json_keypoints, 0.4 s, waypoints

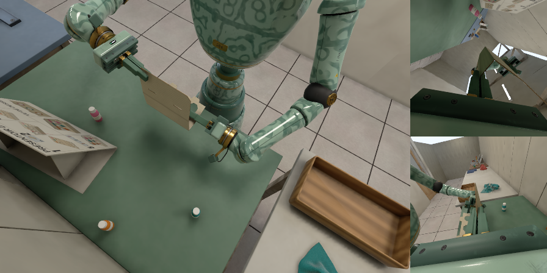R 453 -60 317, 3 97 -25, 100 -2 5, 1. L 406 64 174, -2 -100 1, 43 0 90, 2. Base. Camera 718 261 761, -41 -18 -89, -55 83 8
{"right": {"points": [449.7, -176.3, 347.2, 442.6, -60.0, 316.6, 463.7, -60.3, 317.7]}, "left": {"points": [408.0, 184.0, 173.1, 410.7, 64.1, 184.1, 401.4, 64.0, 164.6]}, "base": [0.0, 0.0, 0.000]}

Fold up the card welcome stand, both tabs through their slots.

{"right": {"points": [415.0, -176.4, 345.9, 415.2, -60.5, 313.3, 434.6, -60.9, 318.2]}, "left": {"points": [412.0, 183.9, 172.8, 418.0, 63.9, 180.4, 404.3, 64.0, 165.8]}, "base": [-0.1, 0.1, 0.000]}
